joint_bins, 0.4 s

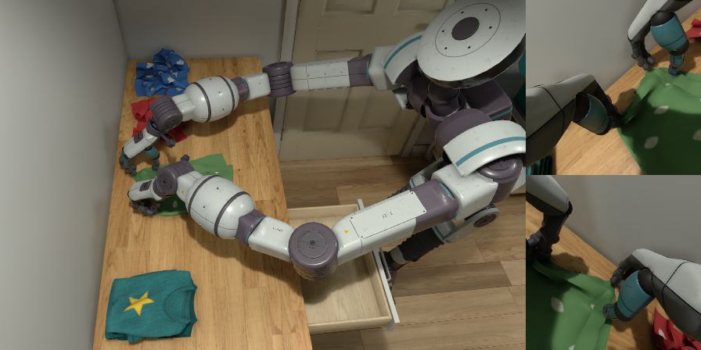R joints 86 33 -51 69 43 -65 25, 960 -265 837, -3 -1 -100, 100 4 -3, 51, tips 22 22 153, 30 95 155, 6 93 155. L joints 104 13 -85 64 54 -54 41, 945 -86 842, 0 -1 -100, -95 31 0, 0, tips 21 -48 153, 30 -63 155, 7 -53 150. Torso joints 425. Base. Camera 801 720 2019, -17 -59 -79, -98 20 5

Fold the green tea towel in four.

121 140 131 148 136 130 118 109 128 128 128 128 128 128 128 128 128 128 128 128 128 128 128 128 0 128 128 128 128 128 128 128 128 128 128 128 128 128
